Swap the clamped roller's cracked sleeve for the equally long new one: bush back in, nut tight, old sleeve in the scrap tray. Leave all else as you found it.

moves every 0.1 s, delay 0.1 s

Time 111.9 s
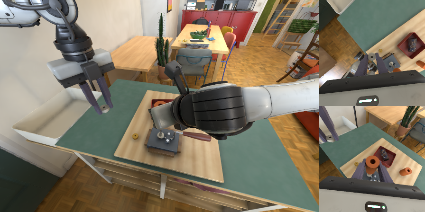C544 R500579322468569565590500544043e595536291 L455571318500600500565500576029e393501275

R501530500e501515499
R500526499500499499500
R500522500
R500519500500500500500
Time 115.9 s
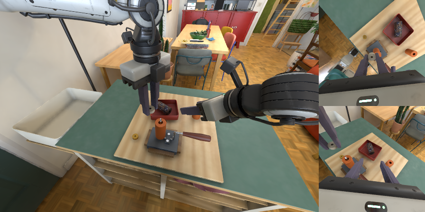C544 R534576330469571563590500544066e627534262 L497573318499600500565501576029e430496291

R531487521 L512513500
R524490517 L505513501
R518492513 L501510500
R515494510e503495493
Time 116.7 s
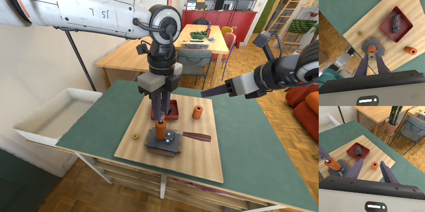C544 R550569341469571563590500544066e631533255 L502579318500600500565500576029e433498292

R500500500
hold
hold
R500501501
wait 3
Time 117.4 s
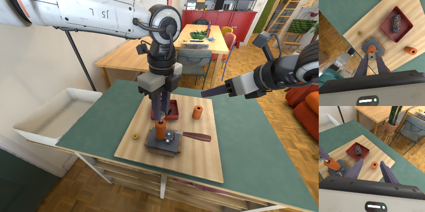C544 R550569341469571563590500544066e631533255 L502579318500600500565500576029e433498292

L500503500
L500506500
L500508500
L500507500
L500504500
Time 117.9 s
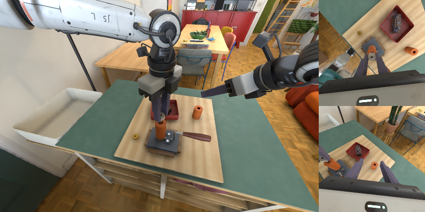C544 R550569341469571563590500544066e631533255 L502581318500600500565500576029e433499293

hold
hold
L500506500
L500511500
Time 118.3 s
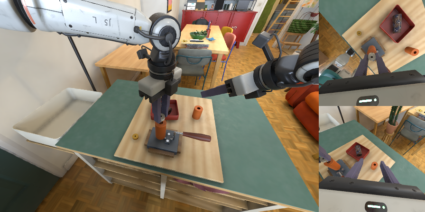C544 R550569341469571563590500544066e631533255 L502582318500600500565500576029e433500293

L500512500
L500511500
L500510500
L500509500
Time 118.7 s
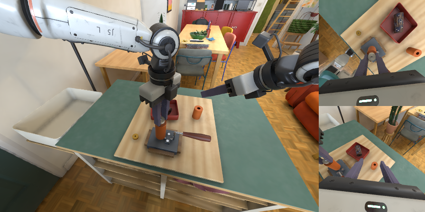C544 R550569341469571563590500544066e631533255 L502587318500600500565500576029e433502294

L500512500
L500515500
L500516499
L499519499
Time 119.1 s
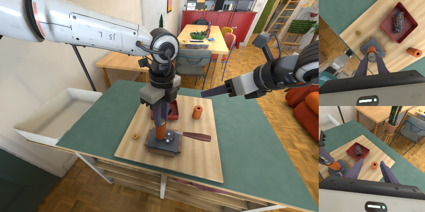C543 R550569341469571563590500544066e631533255 L502589319500600501565499576029e434502295

hold
hold
hold
L500510499
L500503499499500500521
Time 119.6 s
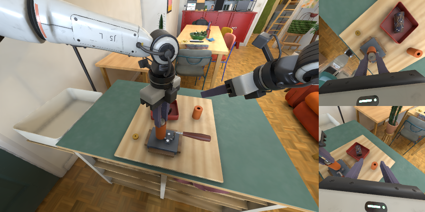C543 R550569341469571563590500544066e631533255 L502589319500600501565499576029e434502295

L500502499
hold
hold
hold
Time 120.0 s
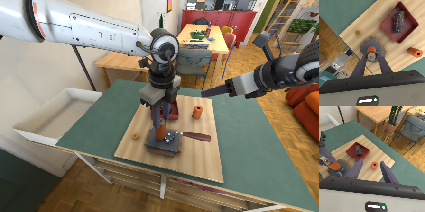C544 R550569341469571563590500544066e631533255 L502589318500600500565500576050e433502295

hold
L500498500
L500490500
L499481501500500500503
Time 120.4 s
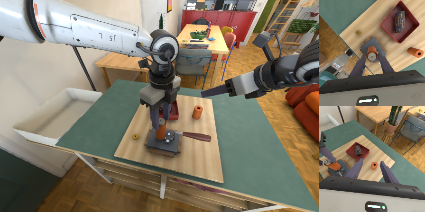C544 R550569341469571563590500544066e631533255 L502588318500600500565500576050e433502294

L497475501
L491474502500500500505
L476481503500497500500
L460490506500493500503
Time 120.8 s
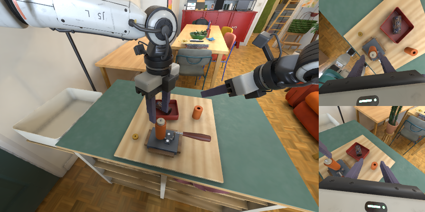C544 R550569341469571563590500544066e631533255 L497578319500600500564500577055e428498292

L451499507500491500500
R500500500 L451507507500489501500e463501488
L460523506500488501500e472506493
L472538505500489500500e481513499
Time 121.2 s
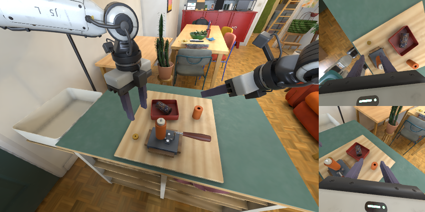C544 R550569341469571563590500544066e631533255 L479579322500600500553499585058e415498288

L483548503500489500500
L491550502500489501503
L497547500500493501500
L500541500500497500500
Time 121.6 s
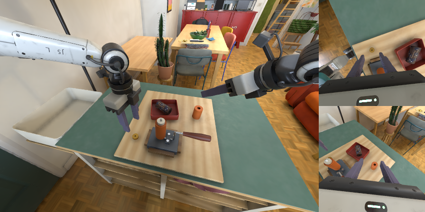C544 R550569341469571563590500544066e631533255 L472602323500600500538500593058e410507291

L501531500
L500522500
L500516500
L500512500
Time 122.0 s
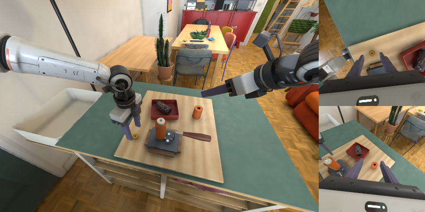C544 R550569341469571563590500544066e631533255 L472612322500600500537500593061e412511293

hold
hold
L500500500
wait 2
L500507500500500500492
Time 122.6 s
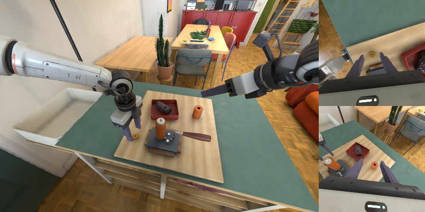C544 R550569341469571563590500544066e631533255 L472615323500600500537500593061e412513294

L500514500500500500489
L500515500
L501513500
L501510500
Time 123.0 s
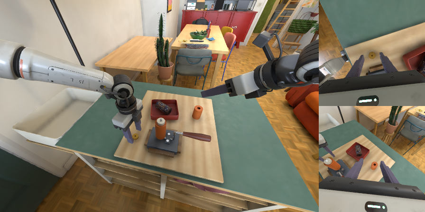C544 R550569341469571563590500544066e631533255 L473620322500600500537500593050e413516295

L500508500
hold
hold
L500500500
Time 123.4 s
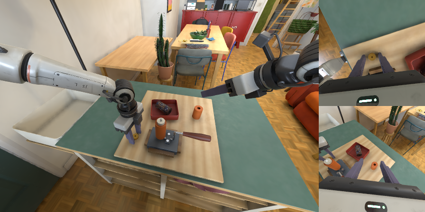C544 R550569341469571563590500544066e631533255 L473623322500600500537500593050e414517296

L500500500500500500467
hold
hold
hold
hold
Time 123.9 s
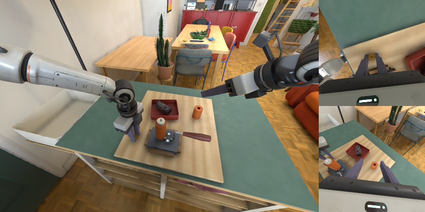C544 R550569341469571563590500544066e631533255 L473623322500600500537500593027e414517296

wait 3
L500490500
L500480500e498487495
L500473500
L500469500
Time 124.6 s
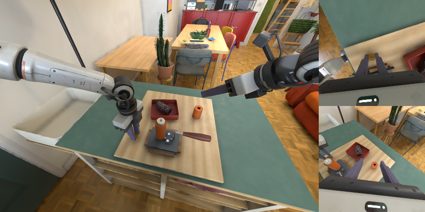C544 R550569341469571563590500544066e631533255 L473617322500600500537500593027e413512294

L500461501500497500500
L500454500500494500500
L502449499499491500500
L504448499499490500500
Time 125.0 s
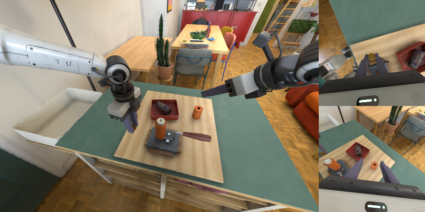C544 R550569341469571563590500544066e631533255 L473599322500600500531499595027e410504289

L512450499500489500500
L522455497500489501500
L535469495500489501500e531480500
L545485493500490500500e539486504
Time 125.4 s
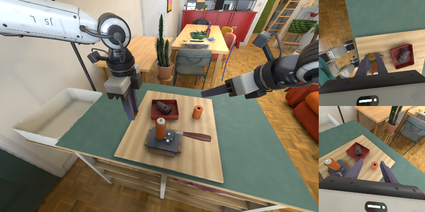C544 R550569341469571563590500544066e631533255 L480578321500600500515500599027e418495287

L545496494500492500500
L540501495500495499500
L530505496500498499500
L519508497
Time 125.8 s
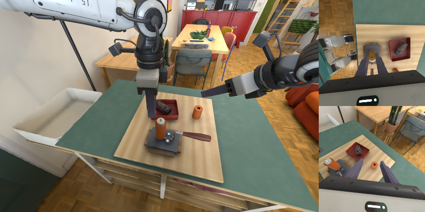C544 R550569341469571563590500544066e631533255 L498576319500600500505500600027e432493289

L510510499
L504509500
L501505500
hold
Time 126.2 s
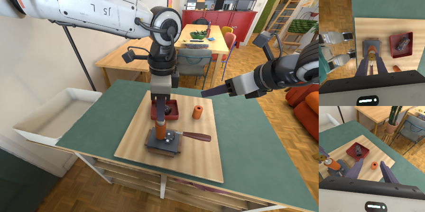C544 R550569341469571563590500544066e631533255 L502580318500600500505500600027e435495290

hold
L499504500
L499508500
L500510500
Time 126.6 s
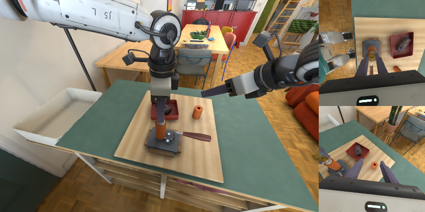C544 R550569341469571563590500544066e631533255 L502582318500600500505500600027e435495291

L500508500
L500505500
L500502500
hold
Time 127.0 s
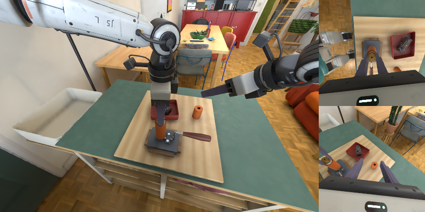C544 R550569341469571563590500544066e631533255 L502584318500600500505500600026e435496291

hold
L500501500500524500500
L500501500500548500500
L500501500500556500500
L500501500500557500500
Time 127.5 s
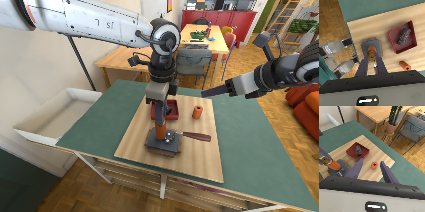C544 R550569341469571563590500544066e631533255 L502584318500600500548500588026e433500294

L500501500500558500500
L500501500499558500500
L500501500499558500500e496511505
L500501500500557500500
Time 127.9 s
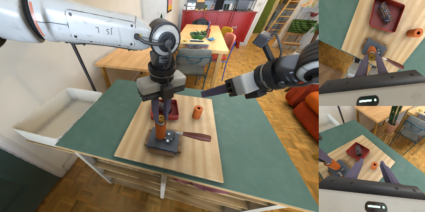C544 R550569341469571563590500544066e631533255 L502584318500600500598500520026e431506296

L500501500500557500500
L500501500500557500500
L501501500499557500500
L501501500499557500500
